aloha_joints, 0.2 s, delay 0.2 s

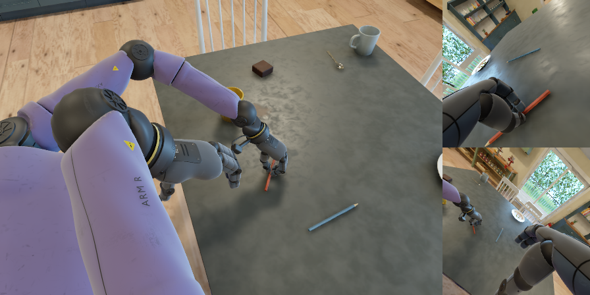R joints 144 11 -81 105 97 -98 95, 413 18 1132, 0 0 -100, 100 0 0, 83, tips 17 -11 104, 26 92 107, 7 92 107. L joints -66 143 48 78 116 -22 -10, 662 240 776, -1 -1 -100, -80 59 0, 0, tips 17 -32 105, 26 -47 107, 7 -47 107. Torso joints 212. Camera 377 -243 1526, 17 62 -76, 95 -30 -2
[-1.149, 2.496, 0.841, 1.365, 2.031, -0.380, -0.176, 0.00, 0.017, -0.032, 0.105, 0.026, -0.047, 0.107, 0.007, -0.047, 0.107, 2.515, 0.190, -1.417, 1.832, 1.689, -1.713, 1.656, 1.00, 0.017, -0.011, 0.104, 0.026, 0.092, 0.107, 0.007, 0.092, 0.107, 0.212]

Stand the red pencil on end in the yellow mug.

[-1.128, 2.418, 0.843, 1.536, 1.984, -0.365, -0.256, 0.00, 0.017, -0.035, 0.105, 0.026, -0.045, 0.106, 0.007, -0.046, 0.107, 2.515, 0.190, -1.418, 1.831, 1.689, -1.713, 1.655, 1.00, 0.017, -0.011, 0.104, 0.026, 0.092, 0.107, 0.007, 0.092, 0.107, 0.212]
